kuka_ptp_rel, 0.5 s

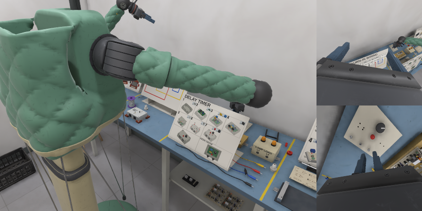R joints 68 45 -92 73 -101 69 71, 876 -388 62, 0 0 -100, -65 -76 0, 21. L joints 50 47 -18 128 -118 83 16, 728 243 656, 74 -45 -51, -56 -82 -9, 110. Torso joints 870. Base. Camera -374 -815 840, 65 59 -49, 67 -74 -1

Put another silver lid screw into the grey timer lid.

R: PTP_REL {A1 -1.81, A2 -1.37, A3 -0.11, A4 -2.59, A5 -0.60, A6 -2.19, A7 -0.85}
L: PTP_REL {A1 -0.02, A2 0.03, A3 0.03, A4 0.06, A5 0.01, A6 0.01, A7 0.03}
